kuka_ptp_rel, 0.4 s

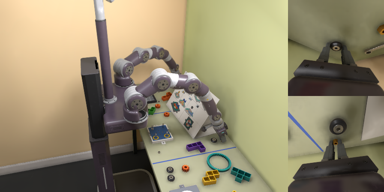R joints 2 55 36 59 0 7 0, 599 -207 20, 38 -1 -92, 3 100 0, 15. L joints 32 75 12 52 -1 18 1, 575 507 18, 32 21 -92, -52 85 1, 38. Torso joints 770. Base. Camera -115 -1201 1040, 18 83 -52, 97 -23 -2

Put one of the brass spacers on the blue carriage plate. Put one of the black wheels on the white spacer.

R: PTP_REL {A1 -0.10, A2 -1.87, A3 0.20, A4 1.23, A5 -0.63, A6 0.44, A7 0.69}
R: GRIP(11.6)
L: PTP_REL {A1 -0.01, A2 -2.33, A3 0.43, A4 1.68, A5 0.02, A6 0.21, A7 -0.01}
L: GRIP(36.0)
